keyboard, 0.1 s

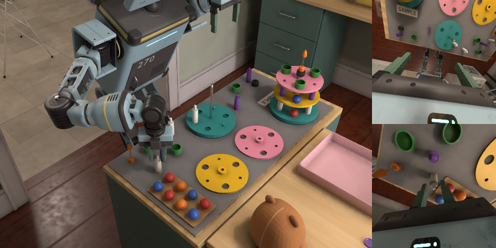R -108 937 932, 0 100 0, 100 0 2, 32. L 134 627 1300, 0 100 0, -69 0 -72, 110. Base. Camera 1022, -1 65 76, 100 1 0

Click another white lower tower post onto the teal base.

R> f1 x32
